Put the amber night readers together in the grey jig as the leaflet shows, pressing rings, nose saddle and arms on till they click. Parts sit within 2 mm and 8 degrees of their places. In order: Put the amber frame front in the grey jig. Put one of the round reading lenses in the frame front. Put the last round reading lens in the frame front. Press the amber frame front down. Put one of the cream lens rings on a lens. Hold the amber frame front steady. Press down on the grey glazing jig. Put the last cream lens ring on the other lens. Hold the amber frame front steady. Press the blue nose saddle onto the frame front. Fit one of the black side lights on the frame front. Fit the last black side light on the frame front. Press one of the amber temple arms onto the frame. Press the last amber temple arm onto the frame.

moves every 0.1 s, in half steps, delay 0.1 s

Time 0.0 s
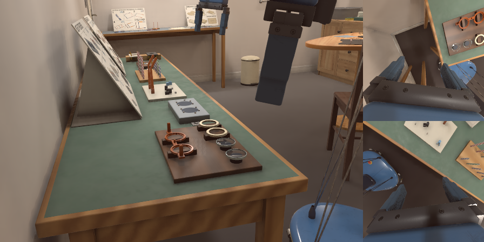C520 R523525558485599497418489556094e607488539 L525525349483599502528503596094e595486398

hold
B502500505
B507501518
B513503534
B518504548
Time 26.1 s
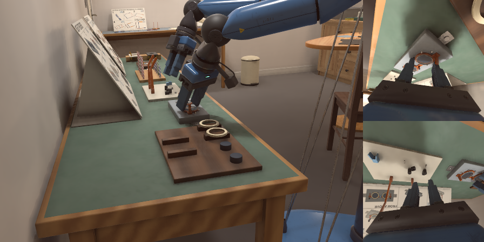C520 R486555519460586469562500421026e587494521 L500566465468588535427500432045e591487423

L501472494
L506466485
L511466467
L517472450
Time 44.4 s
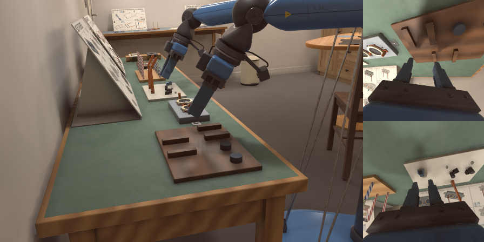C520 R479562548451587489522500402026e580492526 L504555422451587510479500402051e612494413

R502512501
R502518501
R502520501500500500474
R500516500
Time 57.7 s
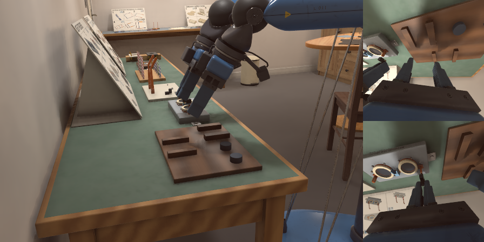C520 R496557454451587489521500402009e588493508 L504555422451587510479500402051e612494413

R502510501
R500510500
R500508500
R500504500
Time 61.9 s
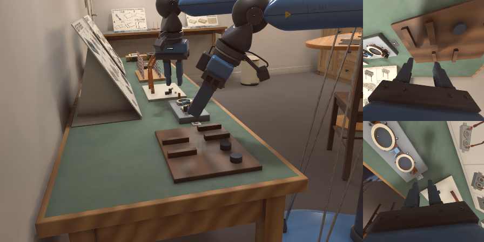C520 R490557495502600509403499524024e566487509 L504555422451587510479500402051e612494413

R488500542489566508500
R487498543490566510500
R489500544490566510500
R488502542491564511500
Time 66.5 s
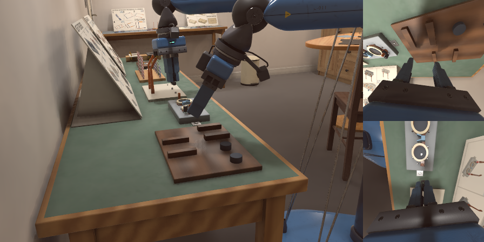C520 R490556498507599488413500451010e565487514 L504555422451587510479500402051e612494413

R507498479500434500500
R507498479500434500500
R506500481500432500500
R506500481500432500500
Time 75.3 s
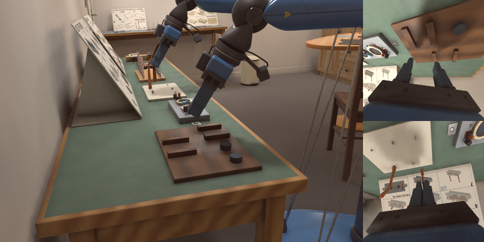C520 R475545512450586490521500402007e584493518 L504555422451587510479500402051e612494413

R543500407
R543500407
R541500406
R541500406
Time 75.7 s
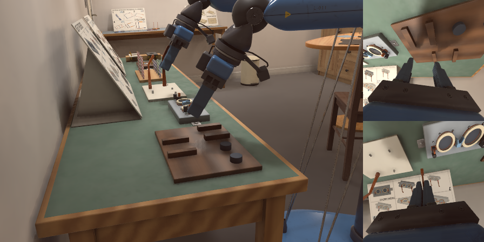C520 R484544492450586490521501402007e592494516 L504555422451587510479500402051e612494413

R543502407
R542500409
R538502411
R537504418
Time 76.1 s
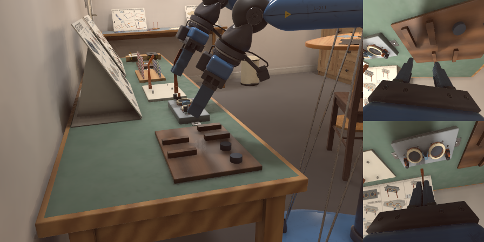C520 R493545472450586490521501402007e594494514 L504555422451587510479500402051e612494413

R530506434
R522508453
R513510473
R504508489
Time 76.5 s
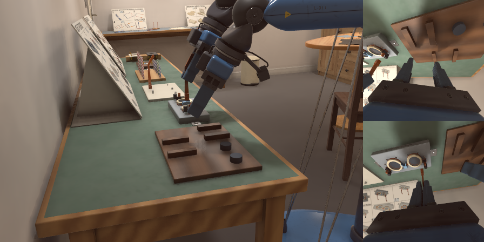C520 R500546457450586490521500402007e593494512 L504555422451587510479500402051e612494413

R502504497
hold
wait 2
R500500500
R503502499
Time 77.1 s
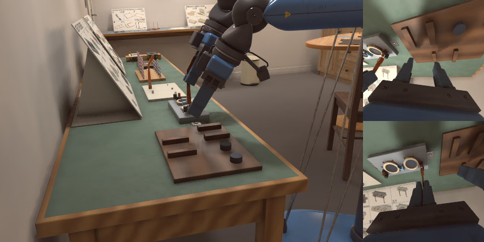C520 R501547456450586489521500402007e593494512 L504555422451587510479500402051e612494413

R504504500
R503506502
R502508501
R500510500
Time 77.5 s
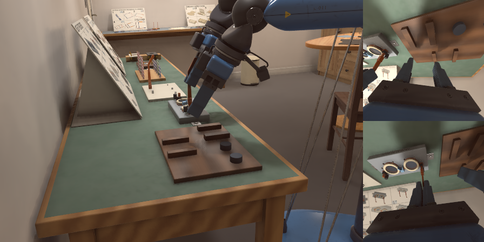C520 R501548456450586489521500402007e593494512 L504555422451587510479500402051e612494413

R500508500
R500504500
R500502500
hold
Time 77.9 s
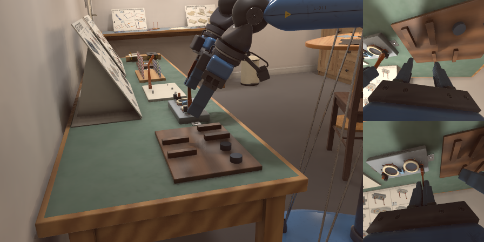C520 R501550456450586489521500402007e593494512 L504555422451587510479500402051e612494413

hold
R500502500
R501506498
R501510498
R500512500
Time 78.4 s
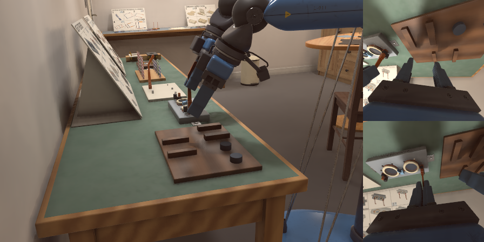C520 R501551456450586489521500402007e593494512 L504555422451587510479500402051e612494413

R500516500
R500520500
R499522502
R499522502
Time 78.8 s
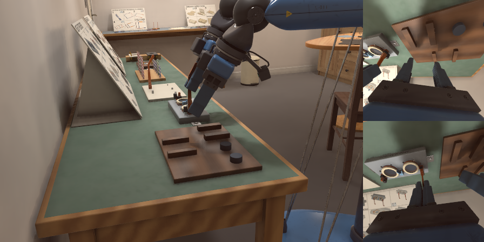C520 R502551455449585489521500402007e593494511 L504555423451586510479500402051e612494413

R498522503500500496500 L496502500
hold
R498522503
hold
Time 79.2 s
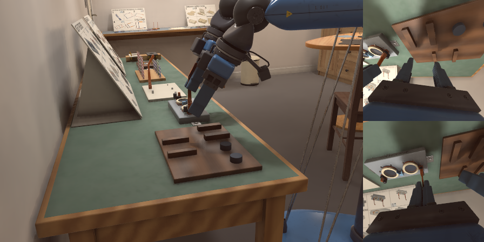C520 R502551455450586489521500402007e593494511 L504555422451586510479500402051e612494413

hold
R498516503
R498512503501500498517
R498506503
R499500502
hold
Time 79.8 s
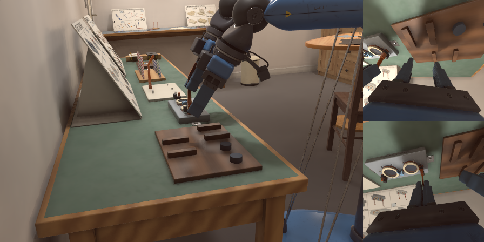C520 R501551455450586489521500402007e593494512 L504555422451587510479500402051e612494413

hold
hold
hold
hold
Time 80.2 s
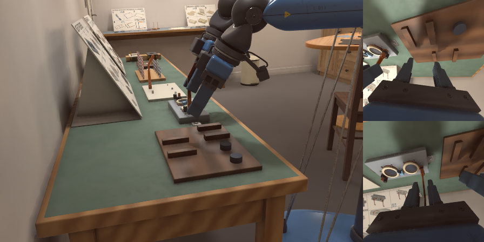C520 R501551455450586489521500402024e593494511 L504555422451587510479500402051e612494413

hold
R508498502
R518498505
R533498511
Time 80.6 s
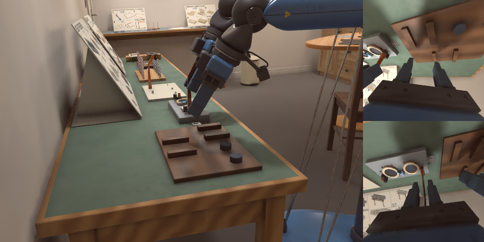C520 R502551456450586489521500402024e593494512 L504555422451587510479500402051e612494413

R538496522
R531496538
R520500555
R496504573
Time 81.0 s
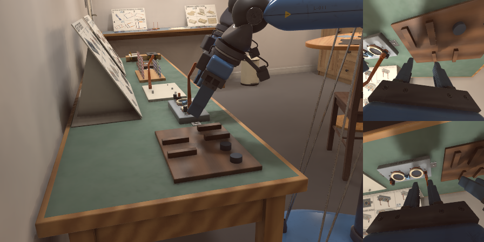C520 R509550461450586489521500402024e600495517 L504555422451587510479500402051e612494413

R474504587
R466506593
R463506594
R462506596
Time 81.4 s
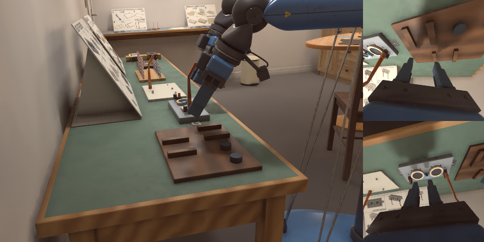C520 R505551479450586489522499402024e606495520 L504555422451587510479500402051e612494413

R461504598
R460504597
R460506597
R461506595
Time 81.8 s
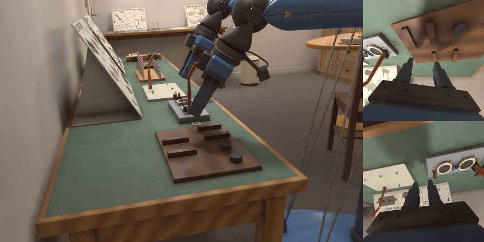C520 R496553500450586488522499402024e604495518 L504555422451587511479500402051e612494413

R462506596
R460504597
R461504595502500501503
R460506588
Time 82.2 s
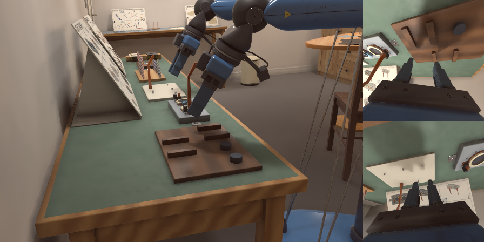C520 R488554521450586489522499402024e596495519 L504555422451587510479500402051e612494413

R460506579
R463506557
R468506537
R476504519
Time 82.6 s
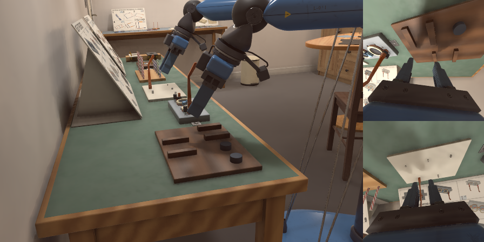C520 R479556538450586489522500402027e584493523 L504555423451587510479500402051e612494413

R485502506
R494502499
R498500499
hold
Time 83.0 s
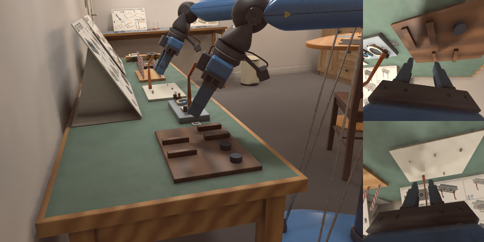C520 R475556540450586489522500402027e580492524 L504555422451587510479500402051e612494413

hold
R494500499
R488500498
R477500496499500502500
R472502493
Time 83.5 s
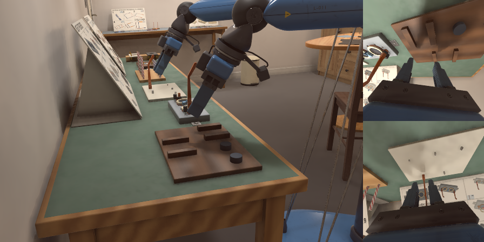C520 R474557540450586489522500402027e579492524 L504555422451587510479500402051e612494413

R472502493
R475502495500500500473
R485500498
R494500499
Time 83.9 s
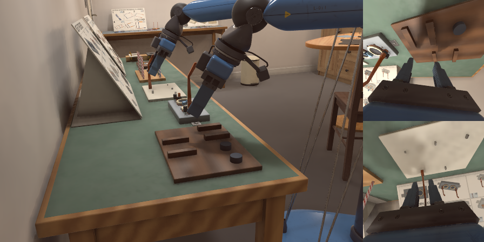C520 R468557539449585489522500402027e573490525 L504555422451587510479500402051e612494413

hold
hold
R500498500
hold
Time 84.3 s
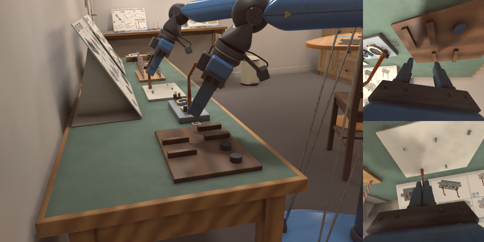C520 R467557539449585489522500402007e572490525 L504555422451587510479500402051e612494413

hold
hold
R498494499
R498486499
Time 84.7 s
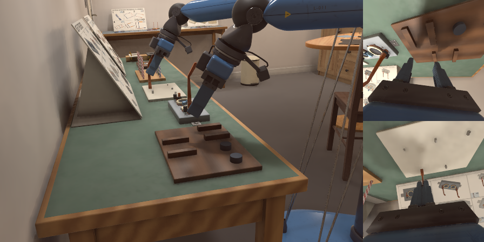C520 R467557539450586489522500402004e572490525 L504555422451587510479500402051e612494413

R500472500
R502460497
R509454484
R519456467
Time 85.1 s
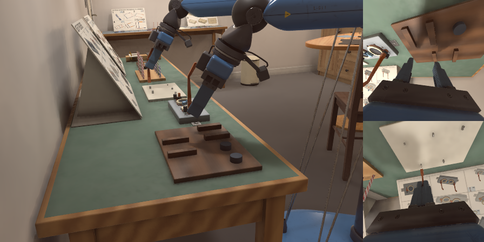C520 R467550538449585489522500402004e573490525 L504555422451587510479500402051e612494413

R530468443
R540482424
R547492412
R551498405
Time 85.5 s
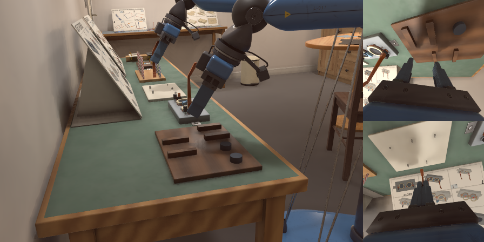C520 R474544524449585489521500402004e582493521 L504555422451587510479500402051e612494413

R551502400
R550502402
R548502406
R548504410
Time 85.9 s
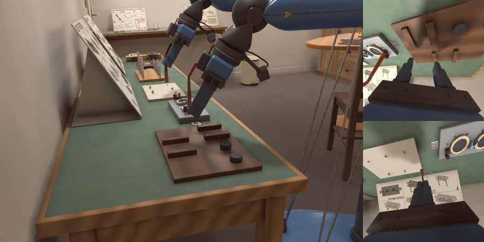C520 R486544503449585489521501402004e594494517 L504555422451587510479500402051e612494413

R540506424
R529510445
R516510468
R509508484
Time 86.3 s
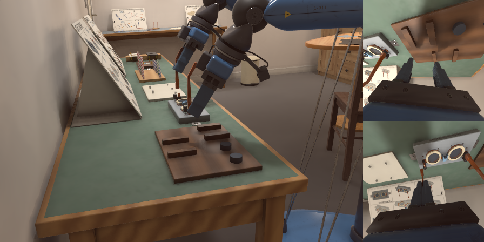C520 R494546488449585489521500402004e600495518 L504555422451587510479500402051e612494413

R503504495
R500502500
hold
hold
R500502500
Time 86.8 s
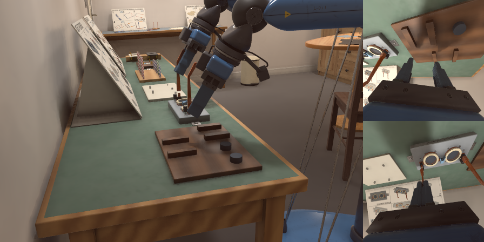C520 R494547487449585489522500402004e600495518 L504555422451587510479500402051e612494413

R500504500
R501506498
R501508498
R500510500
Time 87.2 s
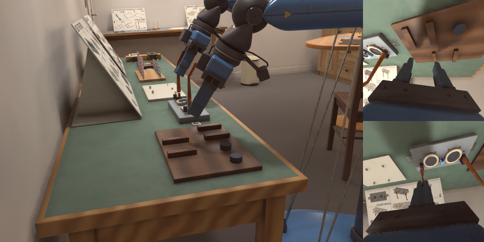C520 R494548487449585489522500402004e600495518 L504555422451587510479500402051e612494413

R500510500
R500508500
hold
R500502500
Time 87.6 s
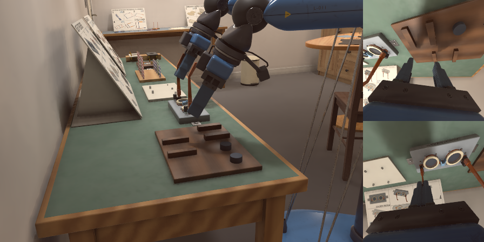C520 R494550487449585489522500402004e600495518 L504555422451587510479500402051e612494413

hold
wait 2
R502502501
R502506501
R502510501
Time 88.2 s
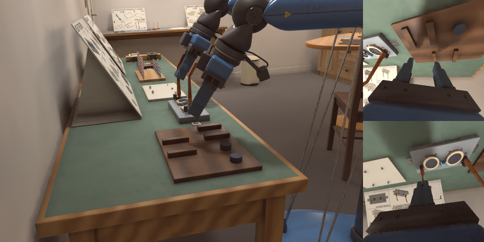C520 R494550487449585489522500402004e600495518 L504555422451587510479500402051e612494413

R502512501
R504516500
R504522500
R503524502
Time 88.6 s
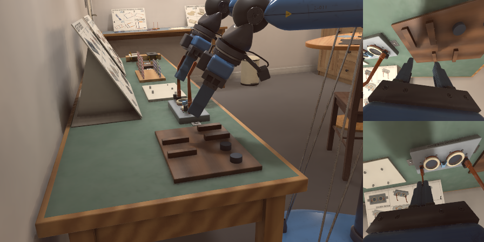C520 R494551487448585489522500402004e600495518 L504555422451587510479500402051e612494413

R502524501
hold
hold
R502518501
R502512501500500496521
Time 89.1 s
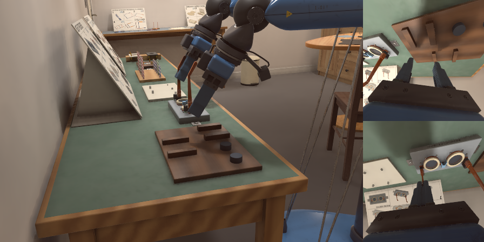C520 R494551487448584488522500402004e600495518 L504555422451586510479500402051e612494413

R502508501
R502502501
hold
hold
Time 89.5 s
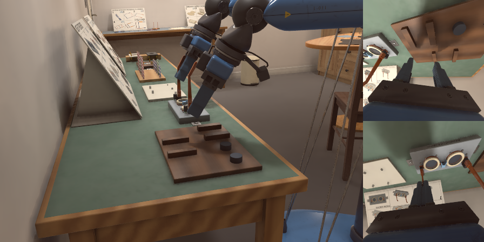C520 R494551487449585488522500402004e600495518 L504555422451587510479500402051e612494413

hold
hold
hold
hold
R508498502
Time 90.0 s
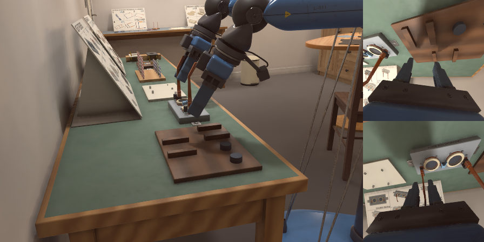C520 R495552487449585489522500402025e600495518 L504555422451587510479500402051e612494413

R519498504
R532496509
R540494515500500500506
R550488526
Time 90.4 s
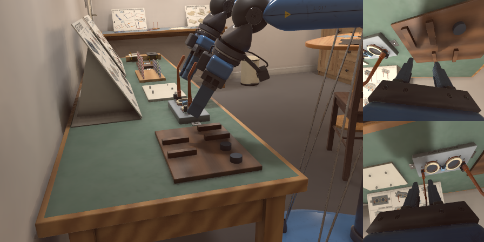C520 R500551488449585489522500402025e604495519 L504555422451587510479500402051e612494413

R551482536499500502520
R544478541
R534478537
R521482528
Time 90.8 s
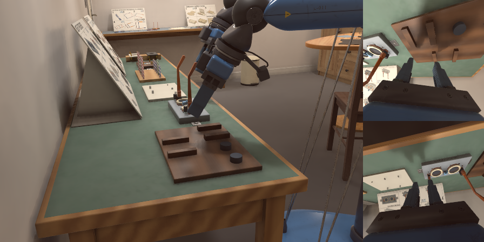C520 R510547496449585488522499402026e616493522 L504555422451587510479500402051e612494413

R510488519502500501500
R503494511
hold
hold
